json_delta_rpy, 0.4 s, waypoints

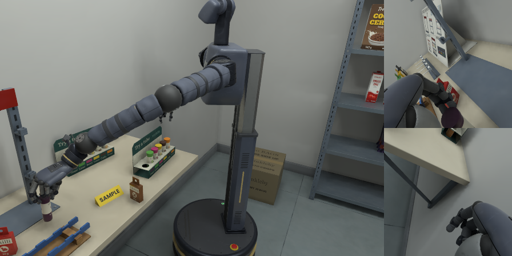R 321 -300 843, 0 0 -100, 83 57 0, 34, tips 15 13 124, 15 80 125, 7 43 75, -10 40 66, -21 39 59. L 698 592 920, 24 10 -97, -71 -66 -25, 27, tips 15 -23 124, 24 -65 125, 7 -65 125, -10 -40 59, -21 -40 53. Base. Camera 285 1366 1502, -7 -92 -39, -100 7 4

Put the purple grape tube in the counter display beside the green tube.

{"right": {"position": {"x": 0.0, "y": -0.2, "z": -0.1}, "thumb": {"thumb_x": 0.1, "thumb_y": 0.0, "thumb_z": 0.0}, "middle": {"middle_x": 0.0, "middle_y": 0.0, "middle_z": -0.8}, "ring": {"ring_x": 0.0, "ring_y": 0.1, "ring_z": -0.4}, "little": {"little_x": 0.3, "little_y": 0.1, "little_z": -0.3}}, "left": {"position": {"x": 0.0, "y": 0.2, "z": 4.6}, "grip": 0.12, "thumb": {"thumb_x": 1.1, "thumb_y": -12.7, "thumb_z": -2.7}, "index": {"index_x": -0.9, "index_y": 5.5, "index_z": -1.4}, "middle": {"middle_x": -0.2, "middle_y": 4.8, "middle_z": -1.9}, "ring": {"ring_x": -1.0, "ring_y": -1.2, "ring_z": -2.5}, "little": {"little_x": -0.1, "little_y": -1.0, "little_z": -1.3}}, "base": {"forward": 0.1, "left": 0.0, "turn_left": 0.0}}
